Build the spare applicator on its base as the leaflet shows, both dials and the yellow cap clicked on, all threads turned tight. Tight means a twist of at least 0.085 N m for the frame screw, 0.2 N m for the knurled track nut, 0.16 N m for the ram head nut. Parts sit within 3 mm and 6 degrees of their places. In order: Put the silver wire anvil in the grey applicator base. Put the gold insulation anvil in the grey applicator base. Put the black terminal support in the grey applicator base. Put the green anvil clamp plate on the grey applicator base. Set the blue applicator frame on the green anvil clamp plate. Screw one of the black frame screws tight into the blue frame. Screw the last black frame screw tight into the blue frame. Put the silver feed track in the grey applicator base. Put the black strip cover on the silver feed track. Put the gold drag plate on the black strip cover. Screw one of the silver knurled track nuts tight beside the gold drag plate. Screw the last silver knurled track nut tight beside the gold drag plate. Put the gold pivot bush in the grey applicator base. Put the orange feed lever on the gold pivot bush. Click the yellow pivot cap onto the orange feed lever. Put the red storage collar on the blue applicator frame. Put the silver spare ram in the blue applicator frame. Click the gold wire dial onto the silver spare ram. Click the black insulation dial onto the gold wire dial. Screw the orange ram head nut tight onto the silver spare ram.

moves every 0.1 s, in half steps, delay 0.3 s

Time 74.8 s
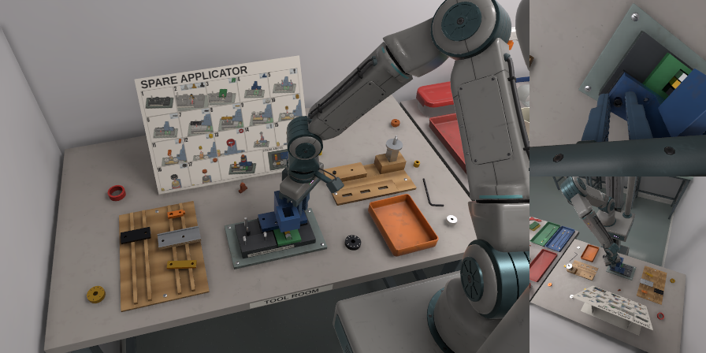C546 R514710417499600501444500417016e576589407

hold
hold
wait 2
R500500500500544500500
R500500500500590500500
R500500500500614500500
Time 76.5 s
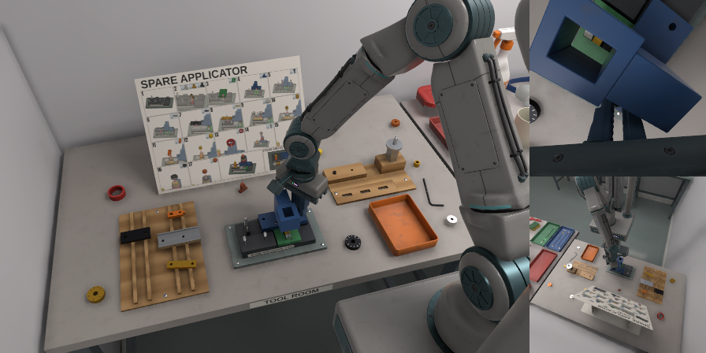C546 R513711417500600500436500577009e559580393

R502500499499614498500
R502500499500614500500
R501500497500614500500
R499500498500614500500
R499500498499614498500
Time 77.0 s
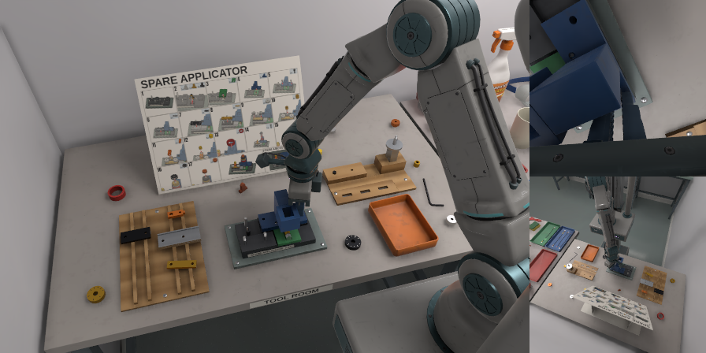C546 R513711417500600500533500594009e551578387

R499500498497614499500
R499500498500612500500
R500500500500612500500
R500500500500614500500
R500500500500614500500
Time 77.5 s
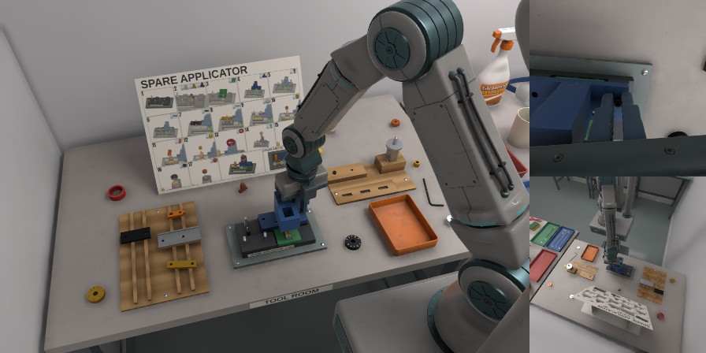C546 R514711417500600499598501520009e543578380

R500500500500614500500
R500500500500614500500
R500500500500614500500
R500500500500614500500
R500500500500614500500
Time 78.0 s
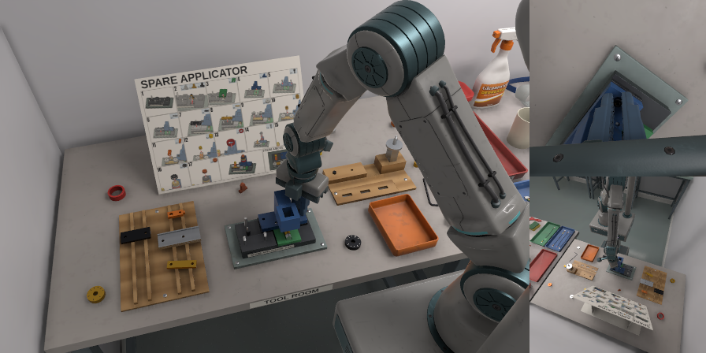C546 R514711417499600500568500427009e535579373

R500500500500614500500
R500500500500614500500
R500500500500614500500
R502500499500616500500
R502500499500616500500e457526460
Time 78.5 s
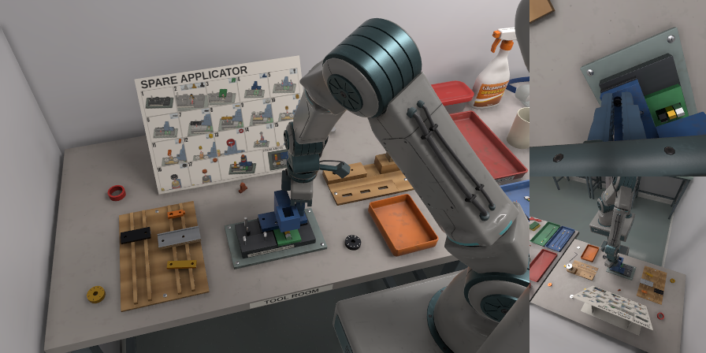C546 R514711417499600500473500404008e527582365

R502500499499608498500
R500500500501570497500
hold
R500502500500504500500
hold
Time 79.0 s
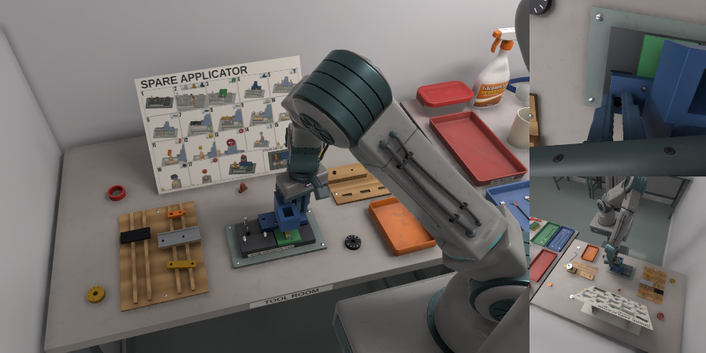C546 R514711417500600500405500469008e518587357

R500502500500504500500
R500502500500520500500
R502502499500538500500e486514487
R502502499500548500500e465532471
R503504498499550498500e431574443
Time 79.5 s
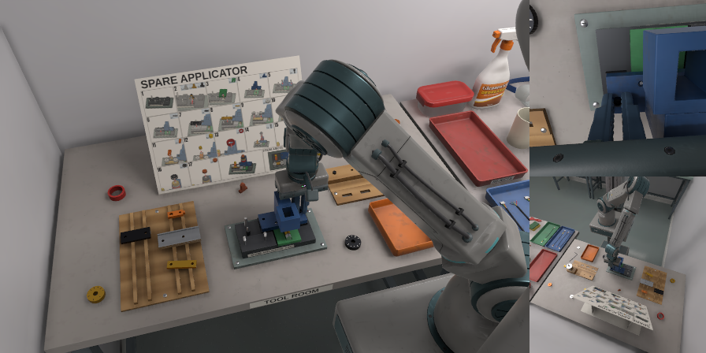C546 R514711417500600501402501479008e517588356

R502502499500536500500e430582441
hold
hold
R501502502500502500500
hold
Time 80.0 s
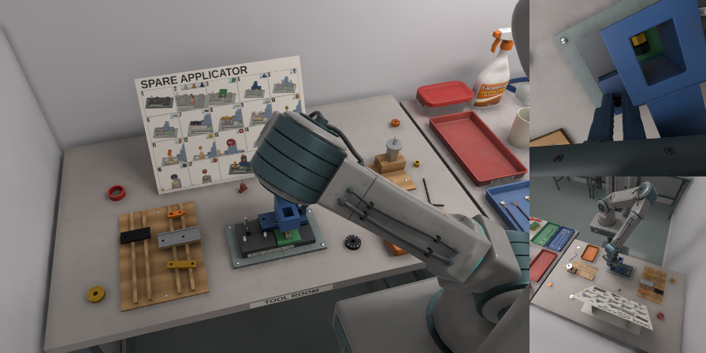C546 R514711417500600501401500511008e505600346

R501502502500502500510
R501502502500500500508
hold
R503484501500486500500
R504462502500466500500
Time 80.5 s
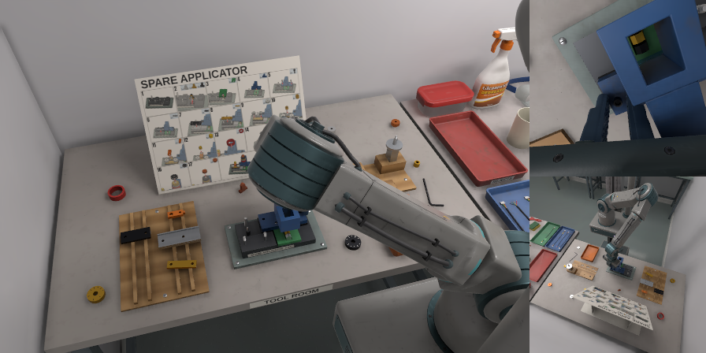C546 R514711417500600501401500512016e505600346

R506446506500442500500
R508444509500424500503e535454501
R510452517500414500500
R515462522500410500500
R520476530500410500500
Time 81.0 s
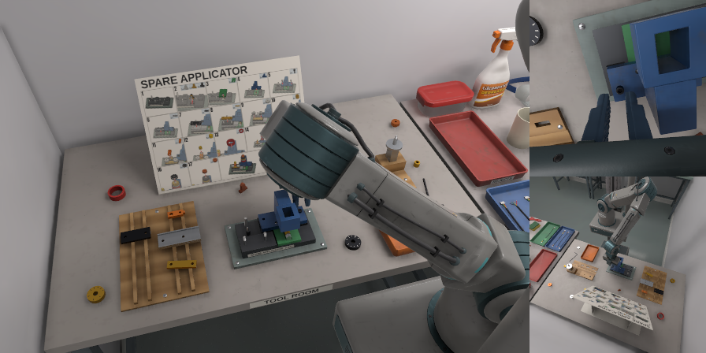C546 R515702418500600501403500474019e511592346

R522490536500410500500
R528504542500410500500
R531514547500410500503
R533520550500410500500e523502565
R533522550500412500500
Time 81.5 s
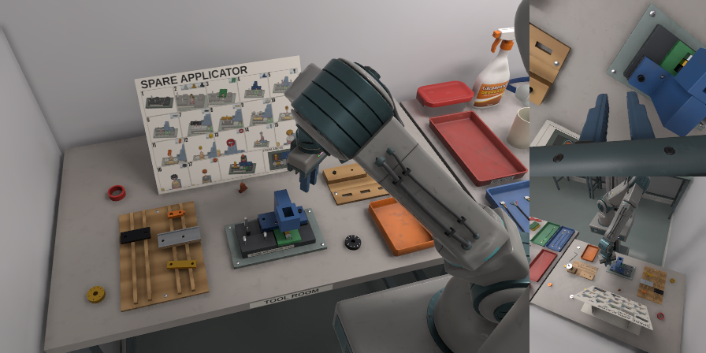C546 R520697426500600500452500412019e521584356

R533524550500412500500
R536524551500410500500
R536524551500410500500
R532522548500410500503
R528522546502410499500
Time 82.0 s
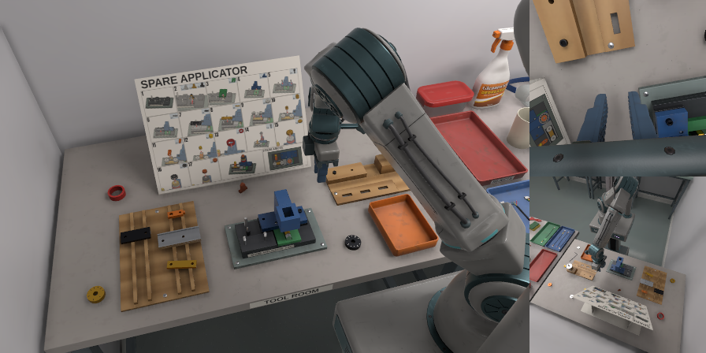C546 R529702439500600500530500404022e528585374

R528520542501410502500
R528522542501418502500
R529526543500430500500
R520522530502454499500
R508510514
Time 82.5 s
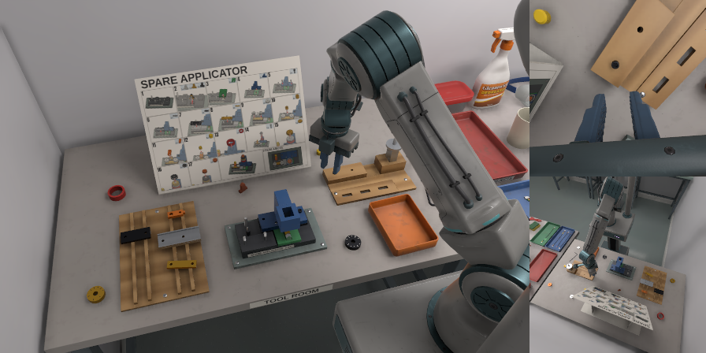C546 R536708451499600500589501454025e538587388

R503500501500496500500
hold
hold
R500518500500502500500e490512506
R500534500
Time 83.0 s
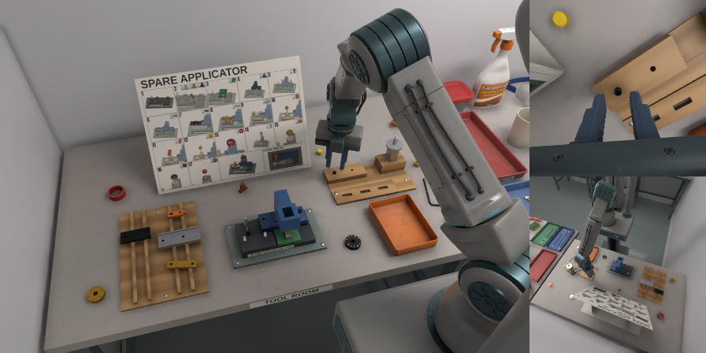C546 R539711455500600500596500473025e541590393

R498536501
R500522500
hold
R500502500
hold
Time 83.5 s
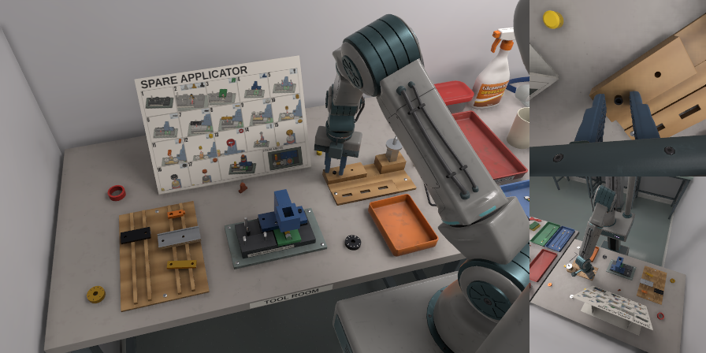C546 R539717455500600500596500473025e539593396

R500500500500500500475
hold
hold
hold
hold
hold
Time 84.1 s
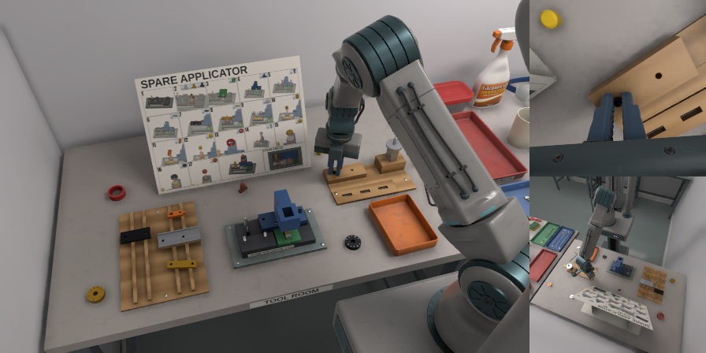C546 R539718455500600500596500473009e539594396

R500478500
R500456500
R498444497500494500500
R493448492500484500500
R480452481500458500500
R466456469500432500500
R457460460500414500500
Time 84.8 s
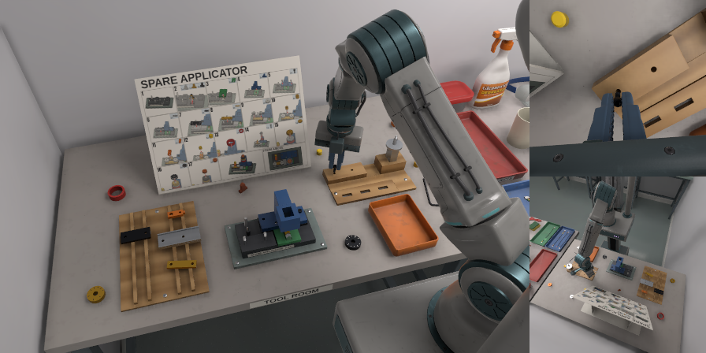C546 R539709455500600500597500475009e541588391

R456466458500408500500
R455468457500408500500
R453466458500410500500e513474470
R452466456500410500500
R451468454499408498500
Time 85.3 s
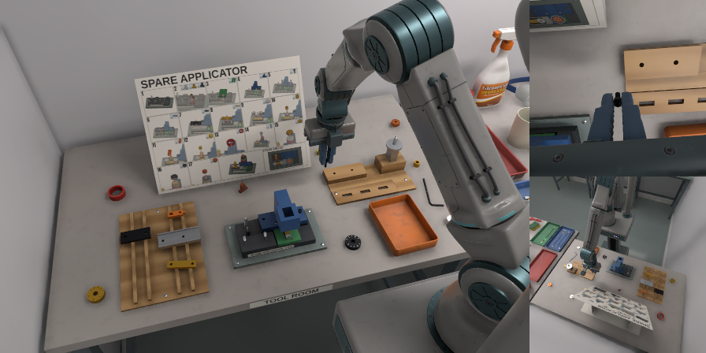C546 R529699446500600501591500541009e546578383

R452466456499408498500
R452466456500408500500
R451468454498408501500
R451468454498408501500
R452466456500410500500
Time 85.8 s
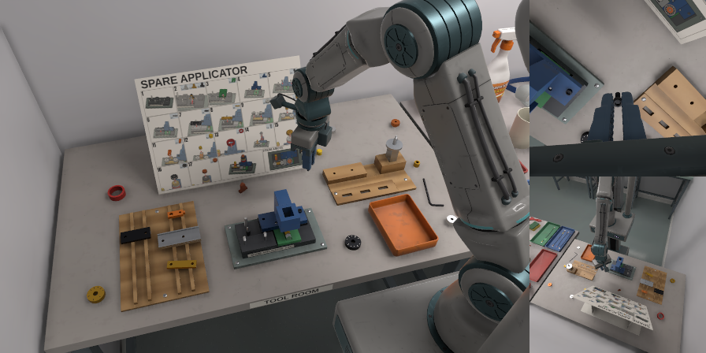C546 R516690434500600500532500595009e550572376

R452466456500410500500
R453470458500408500500
R456478458500408500500e502494487
R460490463500408500500e499498494
R465504467500408500500e496504505
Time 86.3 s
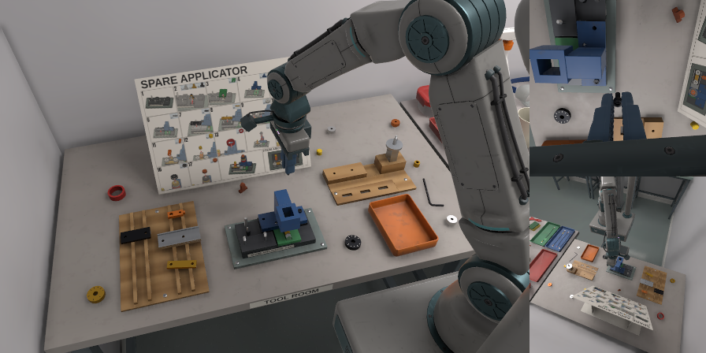C546 R504681422500600500451500587009e553569372

R473522476498408501500e494510517
R480538481498410501500
R485554486501410502500
R490564490501408502500
R492570493500408500500
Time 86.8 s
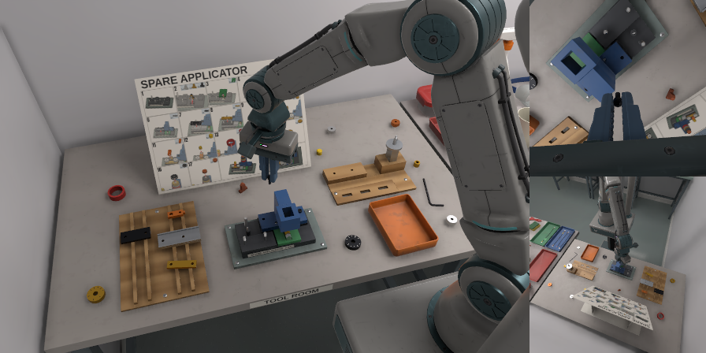C546 R495682414500600500403500523009e552570374

R494570494500410500500
R494560494500426500500
R495546496500446500500
R498532497500472500500
R499522498
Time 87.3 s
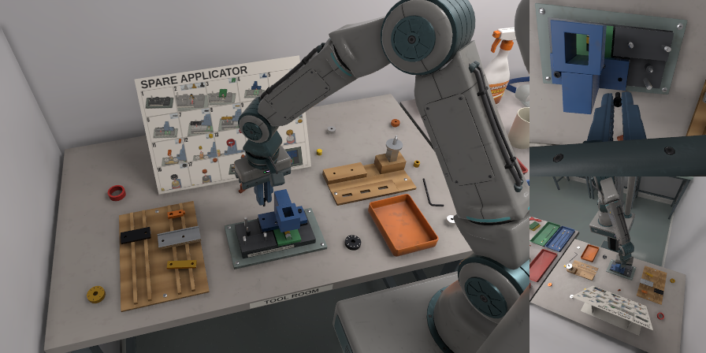C546 R492699412499600500416499445009e549578385

R500510500
R501504502
hold
hold
R500502500
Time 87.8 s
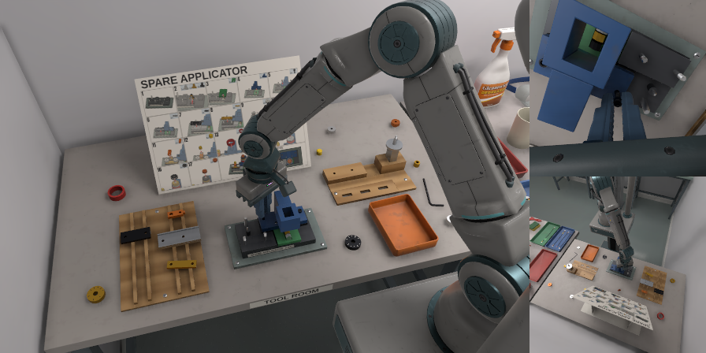C546 R492705411499600500427499431009e547581388

R502504499
R502508499
R500510500
R500512500
R500512500
R500514500
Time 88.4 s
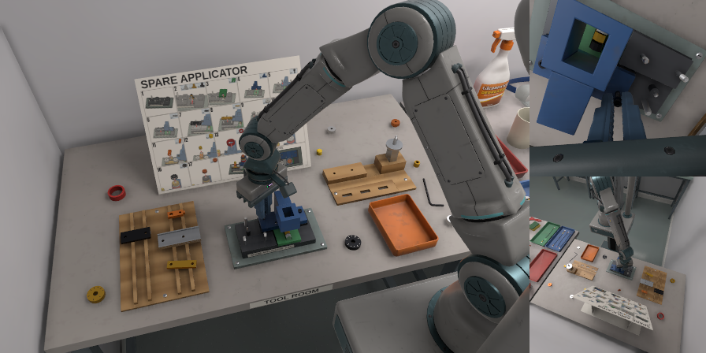C546 R492706411500600500427499431009e547582389

R500514500
R500510500499500503500
hold
hold
R502502499499546498500
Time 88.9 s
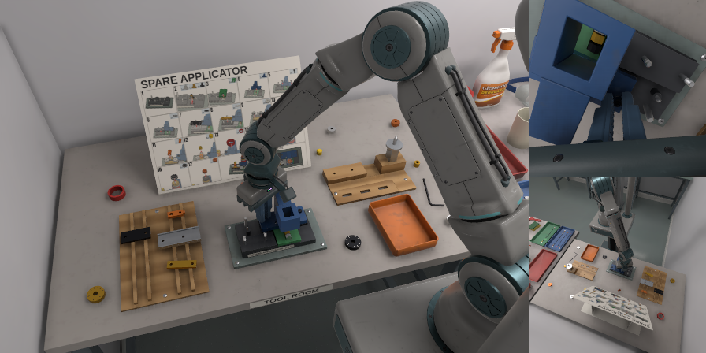C546 R492710411499600500427499431009e546584390

R502502499499592498500e473492469
R502502499500614500500
R502502499500616500500
R502502499500616500500
R502502499499616498500
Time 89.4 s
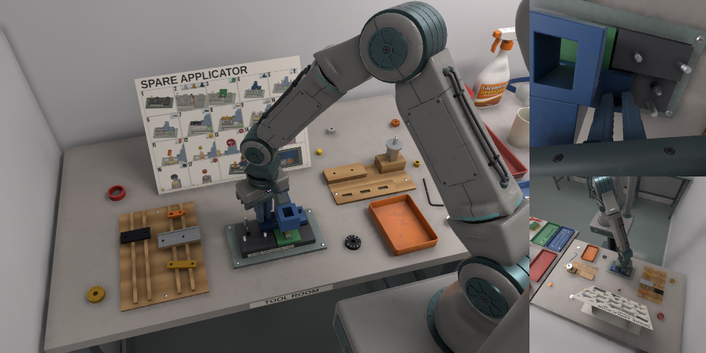C546 R492710411499600500406499466009e542582385

R502502499499618498500e465500462
R502502499500618500500
R502502499500616500500
R500502500500616500500
R500502500500616500500
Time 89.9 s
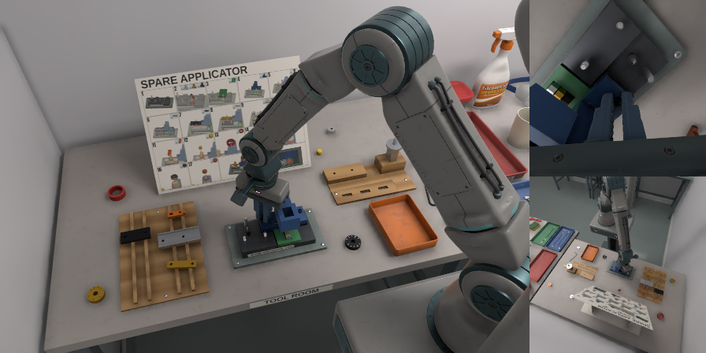C546 R492710411499600501423499564009e534582376

R500502500500616500500e468508463
R500502500498616501500
R500502500498616501500
R500502500500616500500e468514463
R500502500500616500500
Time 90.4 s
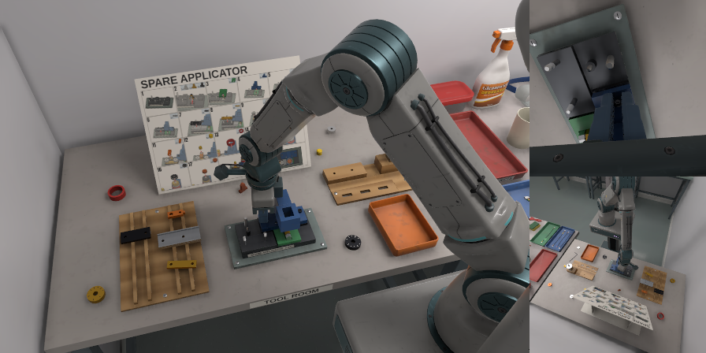C546 R492710411500600501516499599009e527583368

R500502500500616500500
R500502500500616500500
R500502500500616500500e469520465
R500502500498616501500
R500502500498616501500
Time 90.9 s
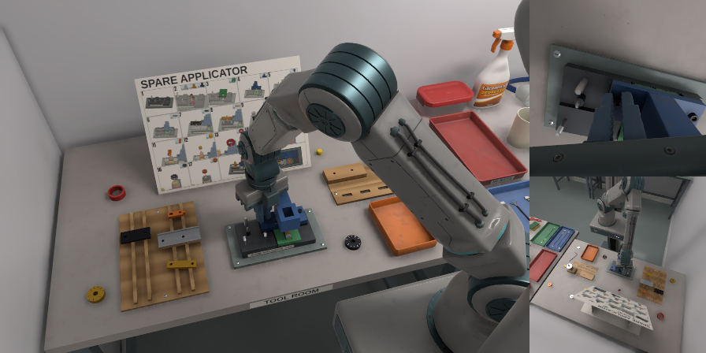C546 R492710411500600501593500536009e520586359

R500500500500616500500e469524465
R500500500500616500500
R500500500500614500500
R500500500500614500500e474530466
R500500500500616500500
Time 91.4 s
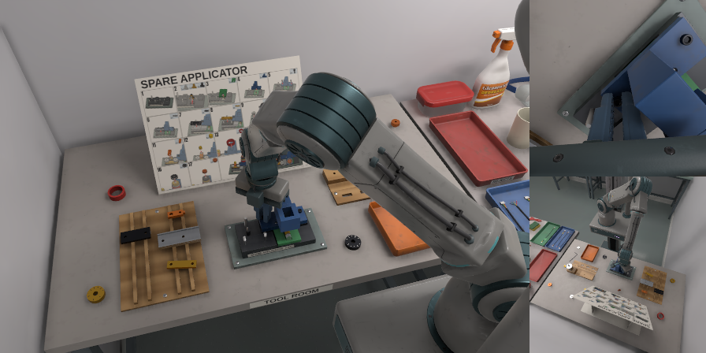C546 R492710411500600500578500438009e512592350

R500500500500616500500
R500500500500608500500
R500500500500570500500
hold
hold
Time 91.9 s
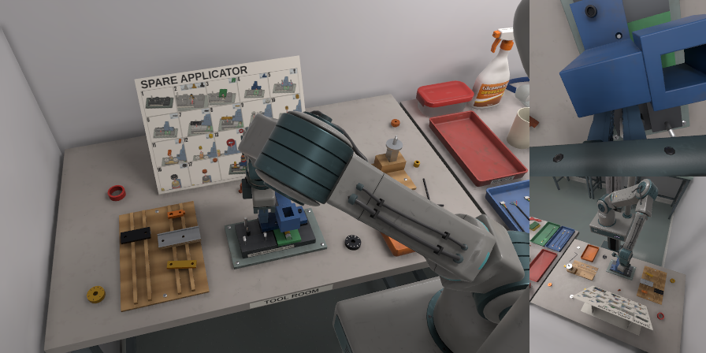C546 R492710411500600500487500401009e506599343

hold
R500500500500500500510
R500500500500500500508
hold
hold
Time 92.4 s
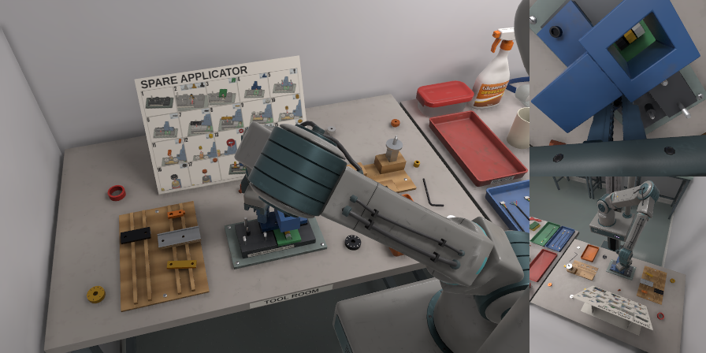C546 R492710411500600500467500406010e506599342

R500500500500476500500e499500503
R500500500500434500500
R501500502500400500500
R501498502500388500500
R501500502500388500500e522476527
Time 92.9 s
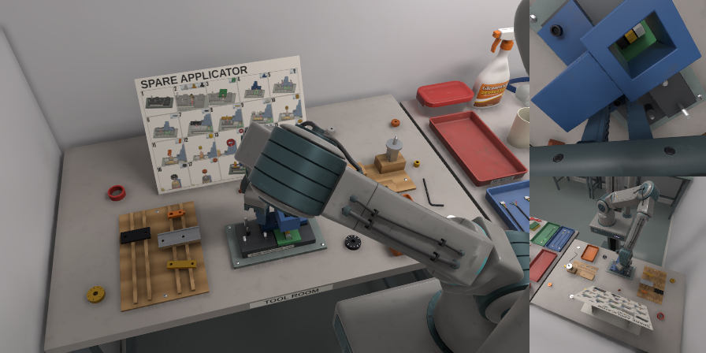C546 R492710411500600500478500402017e506598343

R500500500500388500500
R499500498500388500500
R500498500500388500500
R502498499500388500500
R500500500500388500500e523480528
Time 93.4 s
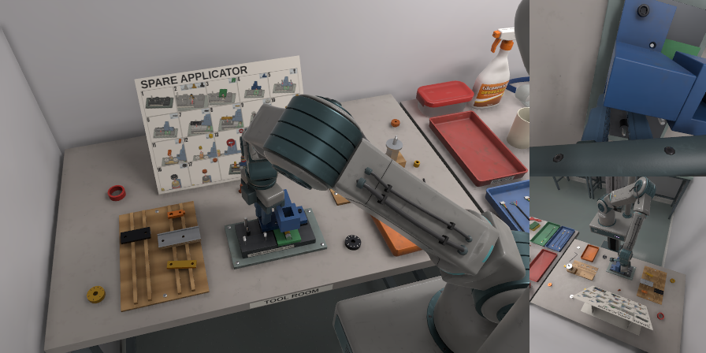C546 R492710411500600500570500428017e512592351

R502500499500388500500
R500500500500388500500
R500500500500388500500
R500500500500388500500
R500500500500388500500
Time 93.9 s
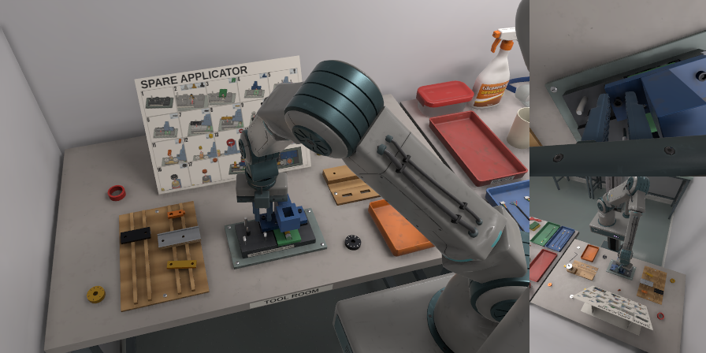C546 R492710411500600500598500521017e519586359

R502498499500388500500e525490527
R502498499500388500500
R501500497500388500500
R500500500500388500500
R501500502500388500500
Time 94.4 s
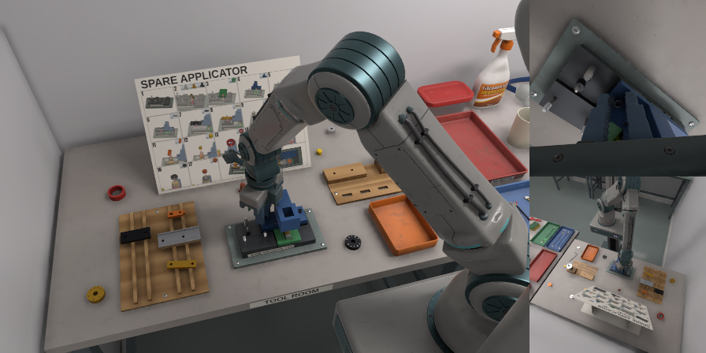C546 R492710411500600500534500594017e526583367

R500500500500388500500
R500500500500388500500
R502500499500388500500e525500527
R503500501500390500500
R500500500500390500500
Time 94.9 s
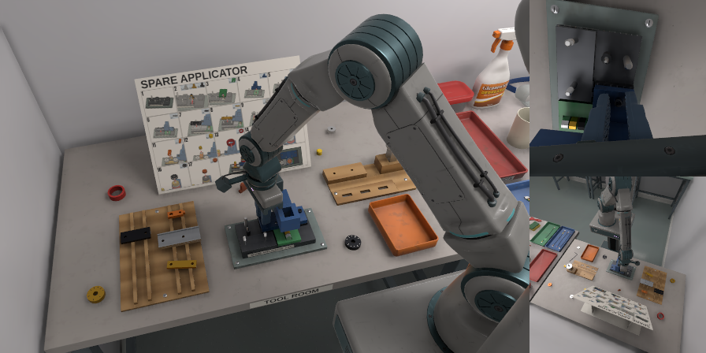C546 R492710411499600500439499579017e534582376

R501500502500388500500
R500500500500388500500
R502500499500388500500e526506534
R500500500498388501500
R500500500498388501500
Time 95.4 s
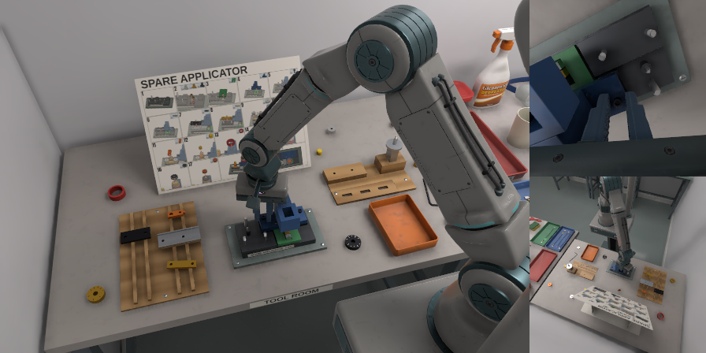C546 R492710411499600500400499490017e541583385

R501500502500388500500e548522556
R502500499500388500500e565538578
R501498502500414500500e563542575
R499498503499456503500
hold
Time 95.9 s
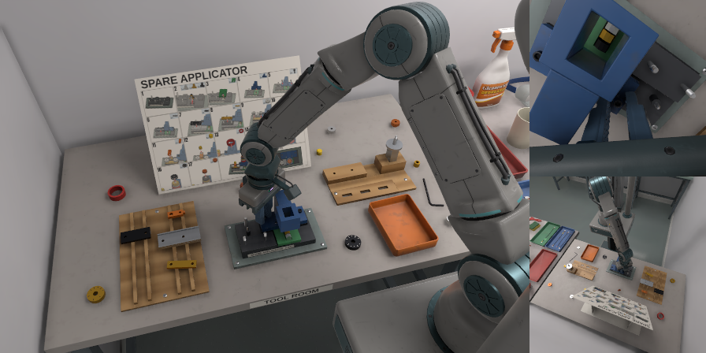C546 R492710411499600499456499410017e552588398

R499500498500500500500
R500500500500502500483
hold
R500500500500500500500
hold
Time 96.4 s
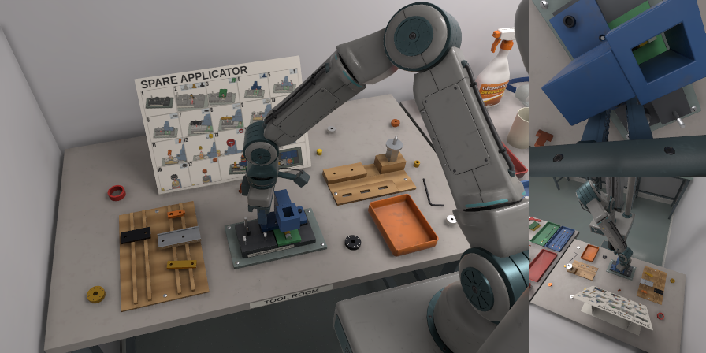C546 R492710411499600499483499401016e557591403

hold
hold
R500500500500546500500e501502502
R500500500500592500500
R500500500500612500500
R500500500500612500500
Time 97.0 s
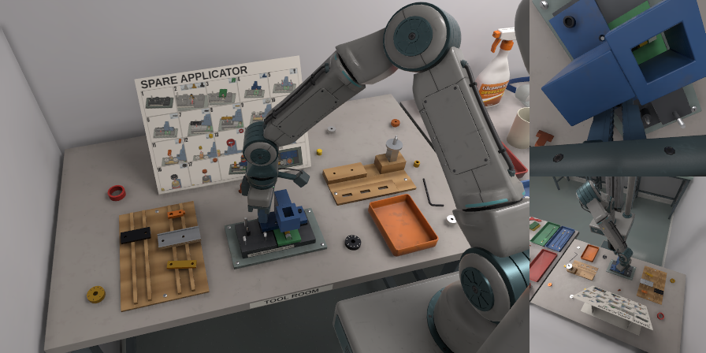C546 R492710411499600499481499402009e557591403

R500500500500614500500
R500500500500614500500
R500500500500614500500
R500500500500614500500
R502500499500614500500
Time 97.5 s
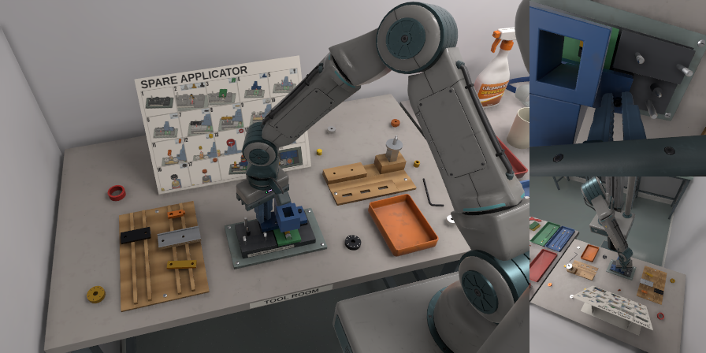C546 R492710411498600499407498463009e550586395

R502500499499614498500
R502500499499614498500
R502500499500614500500
R502500499500614500500
R502500499499614498500
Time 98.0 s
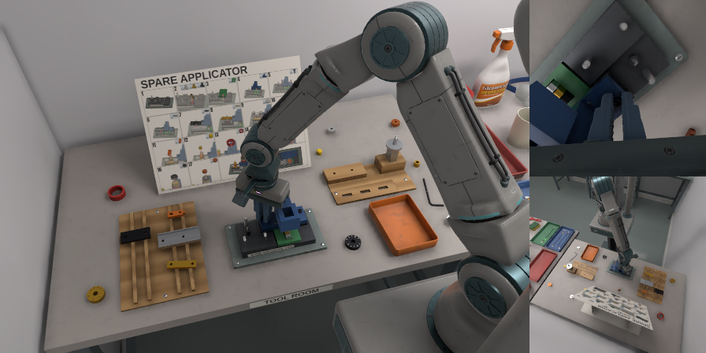C546 R492710411499600500420499560009e543583387

R502500499499614498500
R502500499499612498500e468500463
R502500499500612500500
R502500499500614500500
R502500499500614500500
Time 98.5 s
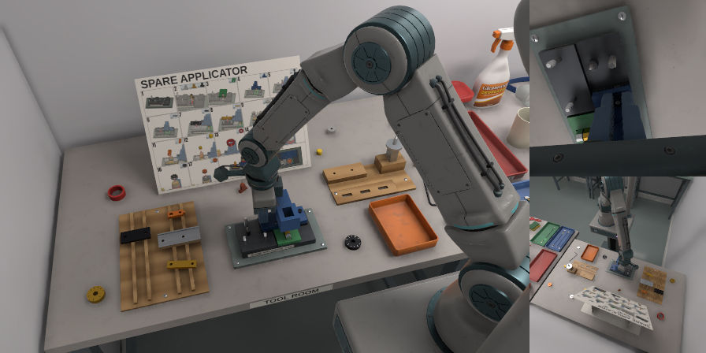C546 R492710411499600501510499599008e535582378

R502500499500614500500
R502500499498614501500
R500500500498614501500
R500500500500612500500
R500502500500612500500
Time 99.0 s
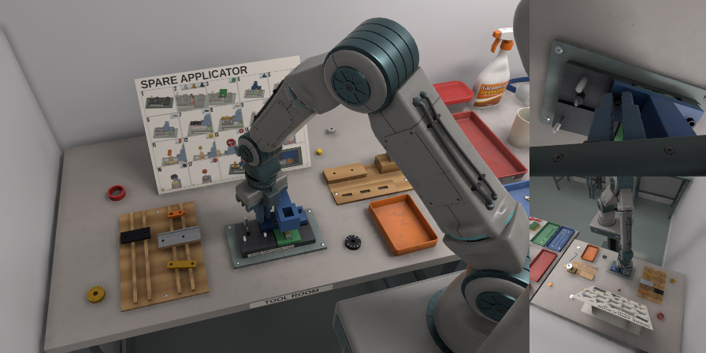C546 R492710411500600501590500543008e528583370

R500502500500614500500
R500500500500614500500e468514463
R500502500500614500500
R500502500500614500500
R500502500500612500500
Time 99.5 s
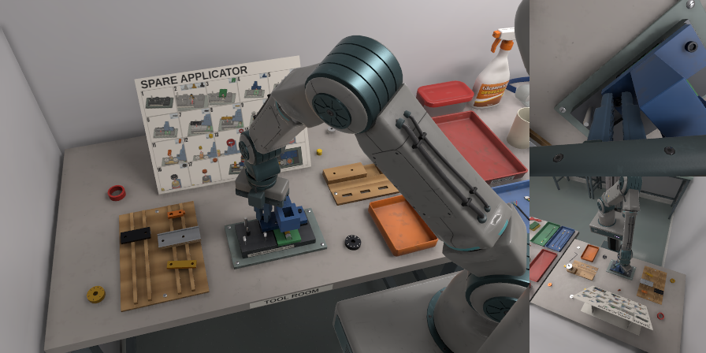C546 R492710411500600500584500445008e521585361

R500502500500612500500
R500502500500614500500
R500502500500614500500
R500502500500614500500e467532461
R500502500500606500500e466536460
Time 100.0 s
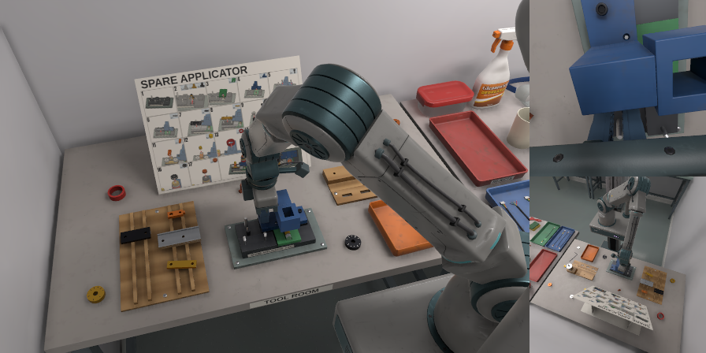C546 R492710411500600500497500400008e514590353

R500502500500568500500
R500500500500526500500
hold
hold
R500500500500500500510
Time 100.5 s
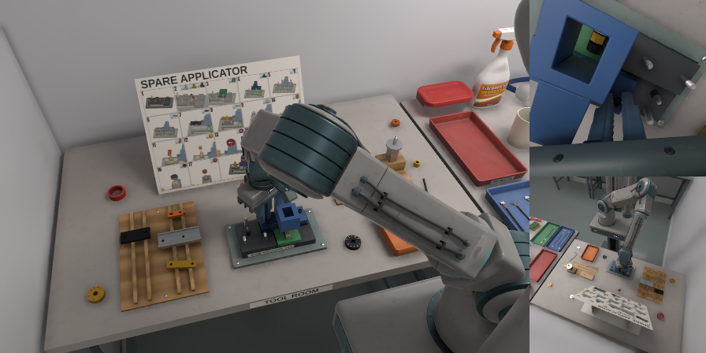C546 R492711411499600500425500434008e509595346

R500500500500500500508
R500502500500492500500
R503502501500454500500
R503500501500412500500
R501498502500390500500
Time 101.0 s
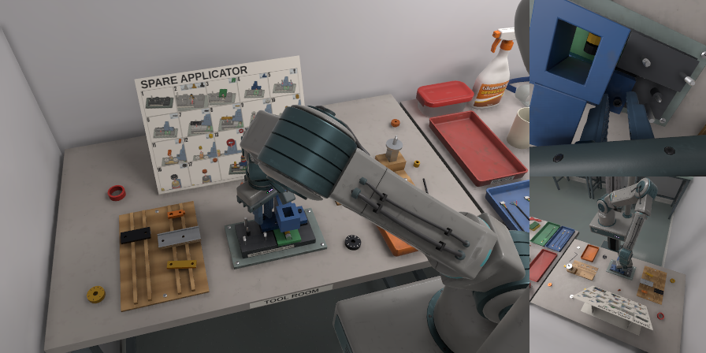C546 R492711411499600500425500434016e509595346

R500498500500386500500
R498500501500386500500e523480528
R500500500500386500500
R500498500500386500500
R500498500500386500500
